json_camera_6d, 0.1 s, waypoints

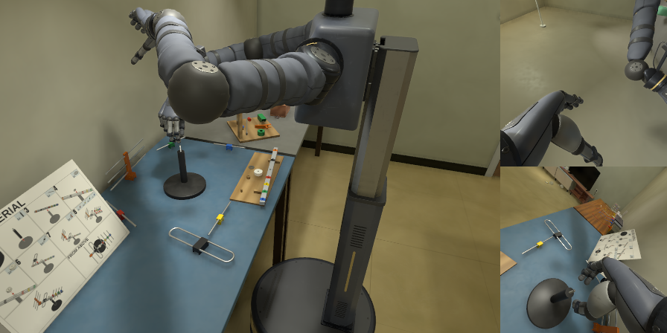R -244 -106 1214, 0 83 55, -21 54 -82, 37, tips 15 21 124, 24 73 125, 6 73 125, -10 40 66, -22 39 59. L -300 -330 952, -71 31 63, -2 88 -47, 96, tips 15 12 123, 21 -106 124, 4 -106 125, -13 -107 122, -28 -104 102. Camera 792, 0 -84 -55
{"right": {"position": [-0.244, -0.106, 1.214], "rotation": [0.979, 0.115, -0.170, -0.205, 0.538, -0.818], "gripper": 0.037, "thumb": [0.015, 0.021, 0.124], "index": [0.024, 0.073, 0.125], "middle": [0.006, 0.073, 0.125], "ring": [-0.010, 0.040, 0.066], "little": [-0.022, 0.039, 0.059]}, "left": {"position": [-0.300, -0.330, 0.952], "rotation": [0.702, 0.348, 0.621, -0.024, 0.883, -0.468], "gripper": 0.096, "thumb": [0.015, 0.012, 0.123], "index": [0.021, -0.106, 0.124], "middle": [0.004, -0.106, 0.125], "ring": [-0.013, -0.107, 0.122], "little": [-0.028, -0.104, 0.102]}}

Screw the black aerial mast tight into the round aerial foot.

{"right": {"position": [-0.244, -0.105, 1.213], "rotation": [0.980, 0.112, -0.163, -0.198, 0.541, -0.817], "gripper": 0.038, "thumb": [0.015, 0.020, 0.125], "index": [0.024, 0.073, 0.125], "middle": [0.006, 0.073, 0.126], "ring": [-0.010, 0.040, 0.065], "little": [-0.021, 0.039, 0.059]}, "left": {"position": [-0.299, -0.330, 0.952], "rotation": [0.702, 0.348, 0.621, -0.024, 0.883, -0.468], "gripper": 0.096, "thumb": [0.015, 0.012, 0.123], "index": [0.021, -0.106, 0.124], "middle": [0.004, -0.106, 0.125], "ring": [-0.013, -0.107, 0.122], "little": [-0.028, -0.104, 0.102]}}
